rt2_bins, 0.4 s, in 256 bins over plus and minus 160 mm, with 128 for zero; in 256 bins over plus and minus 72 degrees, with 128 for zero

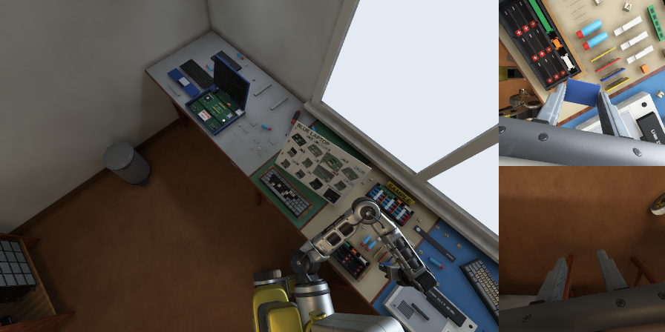R 379 -652 114, 0 1 -100, -76 65 1, 44. L 415 155 167, 3 20 -98, 99 -14 0, 46. Base. Camera -145 212 1268, 3 41 -91, 99 -13 -2

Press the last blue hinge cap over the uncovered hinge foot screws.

0 129 128 129 128 128 129 154 128 129 128 128 128 128 172 129 128 149
